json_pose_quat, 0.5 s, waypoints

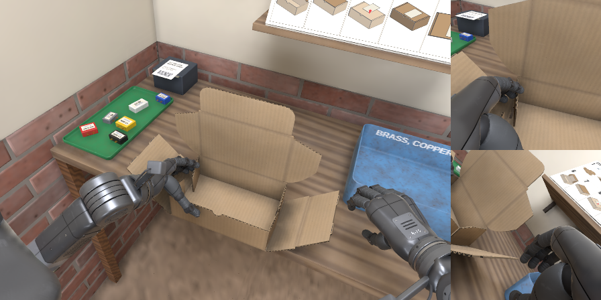R 548 -296 129, 54 22 -81, 57 61 54, 39, tips 15 20 124, 21 74 125, 4 75 126, -13 75 122, -28 77 109. L 544 46 63, 38 -62 -69, -89 -46 -7, 96, tips 15 18 120, 22 -111 121, 4 -113 122, -12 -113 118, -28 -110 98. Base. Camera 124 -168 614, 69 24 -68, 37 -93 4
{"right": {"position": [0.548, -0.296, 0.129], "rotation": [0.215, 0.382, 0.872, 0.218], "gripper": 0.039, "thumb": [0.015, 0.020, 0.124], "index": [0.021, 0.074, 0.125], "middle": [0.004, 0.075, 0.126], "ring": [-0.013, 0.075, 0.122], "little": [-0.028, 0.077, 0.109]}, "left": {"position": [0.544, 0.046, 0.063], "rotation": [0.175, 0.778, -0.490, 0.353], "gripper": 0.096, "thumb": [0.015, 0.018, 0.120], "index": [0.022, -0.111, 0.121], "middle": [0.004, -0.113, 0.122], "ring": [-0.012, -0.113, 0.118], "little": [-0.028, -0.110, 0.098]}, "base": [0.000, 0.000, 0.000]}

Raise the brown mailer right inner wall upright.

{"right": {"position": [0.566, -0.271, 0.088], "rotation": [0.230, 0.343, 0.878, 0.241], "middle": [0.004, 0.074, 0.126], "little": [-0.028, 0.076, 0.109]}, "left": {"position": [0.544, 0.046, 0.055], "rotation": [0.190, 0.783, -0.483, 0.341], "thumb": [0.016, 0.017, 0.120], "index": [0.001, -0.117, 0.115], "middle": [0.013, -0.092, 0.125], "ring": [-0.013, -0.114, 0.118]}}
